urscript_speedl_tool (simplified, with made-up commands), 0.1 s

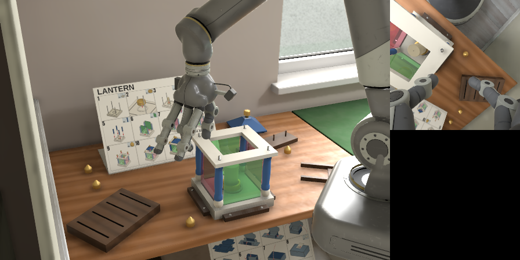R 2 551 1077, -1 100 -1, -55 -1 -84, 57, tips 0 -44 176, 30 124 157, 0 36 178, -30 125 156. Base. Camera 793, 0 44 90, 100 1 0

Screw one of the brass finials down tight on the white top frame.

speedl(in_tool([0.005, 0.043, 0.056, 0.01, 0.01, -0.39]), a=5)
rq_move(186)
set_thumb([0.000, 0.047, 0.000])
set_index([0.000, 0.000, 0.000])
set_middle([0.000, 0.015, 0.000])
set_ring([0.000, 0.000, 0.000])
set_base([0.000, 0.000, 0.00])
